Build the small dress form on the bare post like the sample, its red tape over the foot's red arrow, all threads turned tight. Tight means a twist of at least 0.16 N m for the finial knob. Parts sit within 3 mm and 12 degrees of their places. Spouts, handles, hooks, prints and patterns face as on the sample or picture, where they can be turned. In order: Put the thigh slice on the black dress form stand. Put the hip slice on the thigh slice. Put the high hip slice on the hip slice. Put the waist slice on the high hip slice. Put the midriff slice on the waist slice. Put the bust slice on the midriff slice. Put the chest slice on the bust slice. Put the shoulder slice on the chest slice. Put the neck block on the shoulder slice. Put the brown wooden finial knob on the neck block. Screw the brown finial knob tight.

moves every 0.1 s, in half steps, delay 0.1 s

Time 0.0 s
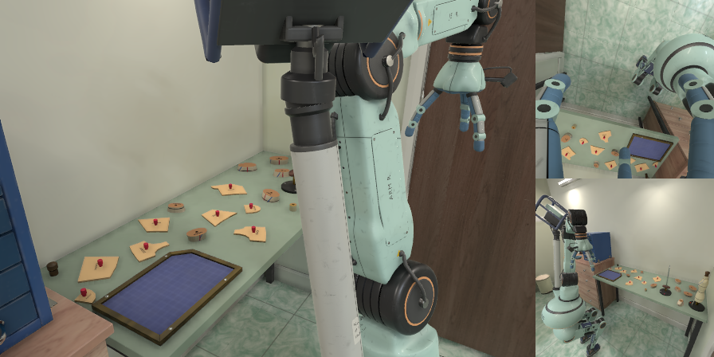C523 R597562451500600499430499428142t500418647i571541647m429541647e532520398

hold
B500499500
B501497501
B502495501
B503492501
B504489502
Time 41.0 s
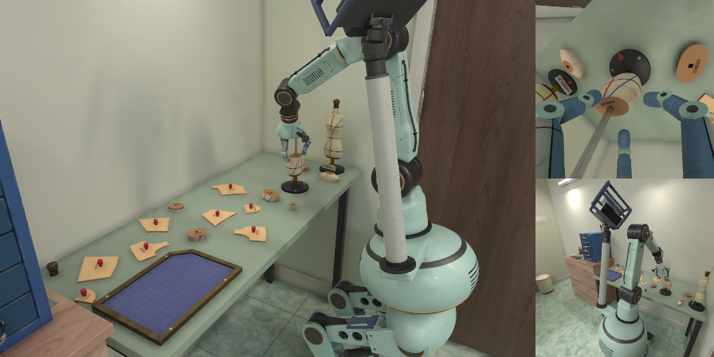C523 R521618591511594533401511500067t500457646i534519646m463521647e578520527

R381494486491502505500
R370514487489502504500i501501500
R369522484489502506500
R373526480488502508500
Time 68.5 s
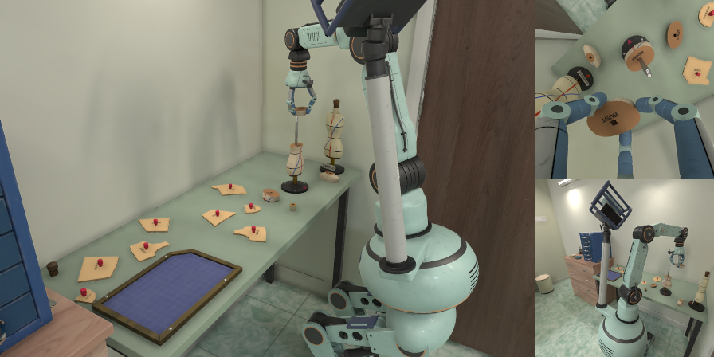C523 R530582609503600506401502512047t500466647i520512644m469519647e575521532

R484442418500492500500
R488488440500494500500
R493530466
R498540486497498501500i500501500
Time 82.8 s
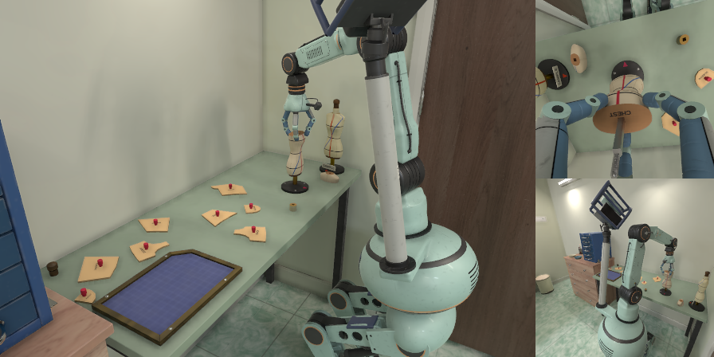C523 R529605597507600503405507469056t500467646i530518646m465520647e577520529

R502432501m494504500
R506414505m497502500
R531444519
R554494531
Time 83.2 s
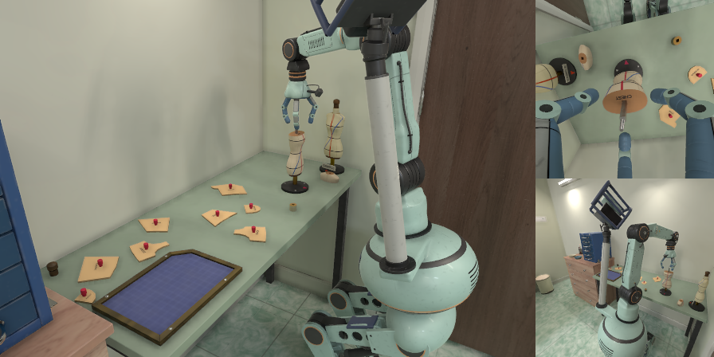C523 R530591597507600503405507469077t500454646i540523646m459524646e578519527

R566548539500496500500
R565584540499490502500t500500501
R565604540499478502500i500500501
R564606538499466502500
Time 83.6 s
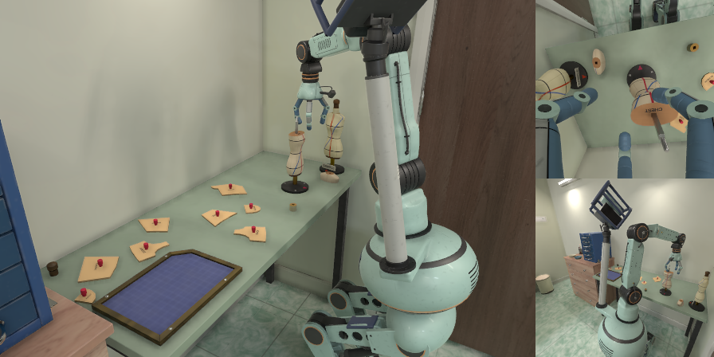C523 R545602606505600502407505463078t500453646i541524646m459524647e577520529

R565606536497458503500
R561606534497456503500
R553604533498460504500
R545600527499464502500
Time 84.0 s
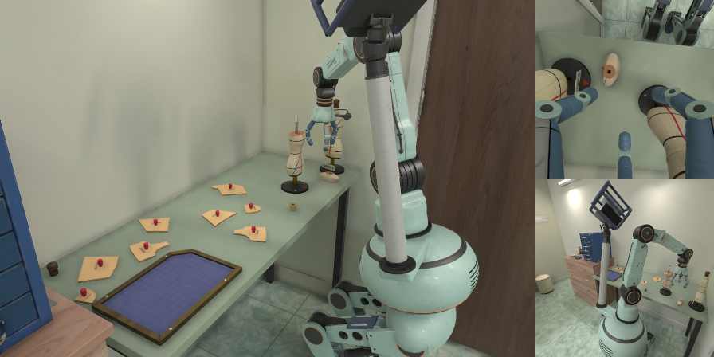C523 R558625613502600500422501437078t500453647i541524647m459524647e574523540

R529586518500474500500
R514570508500484500500
R504550502500492500500
R502532501
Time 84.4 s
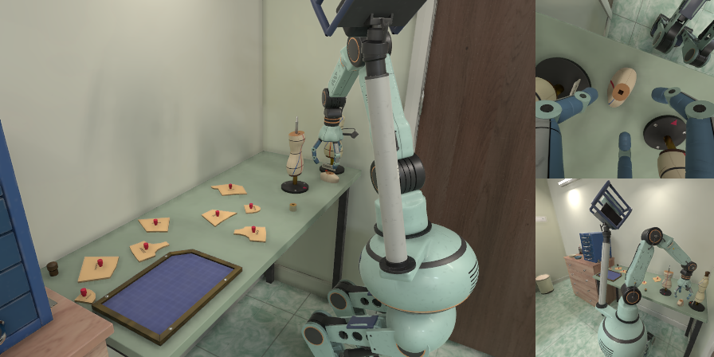C523 R563641616501600499434500425078t500453647i541524647m459524647e573526548

R500516500
hold
hold
hold
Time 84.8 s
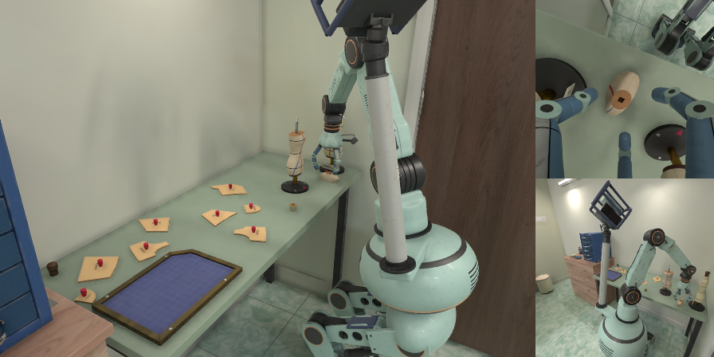C523 R563645616501600499435500424078t500453647i541524647m459524647e572527551

R501516498t500512500i490494500m510494500
R501532498
R500540500t500513500i489494500m510494500
R500540500i495497500
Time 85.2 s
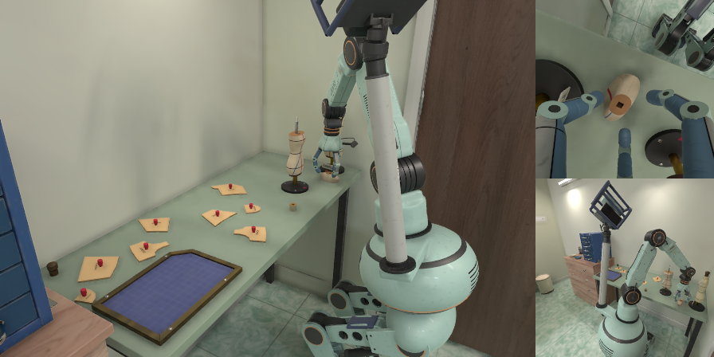C523 R563650616501600499435500424059t500463647i533519647m467519647e572528553

R500530500t500505500i495497500m504497500
R501520498i496498500m504497500
Rt500504499i495497499m504498499
Rt500508497i492494497m508495497
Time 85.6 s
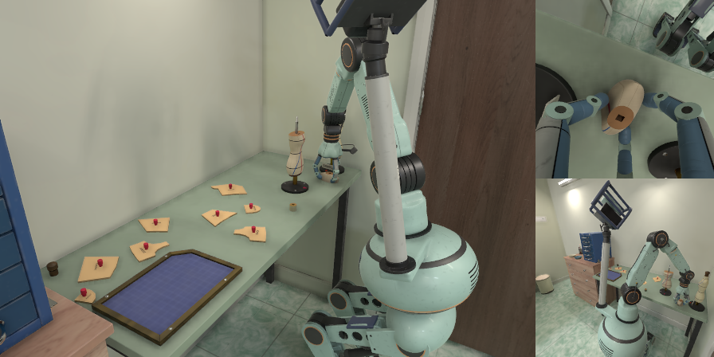C523 R564655616501600499434500424049t500468647i528517647m471517647e571530557

R500502500500502500500t500511496i490493496m511493496
hold
R500502500500500500500i491492496m508492497
Ri493492497m507492497
Rm506492497
hold
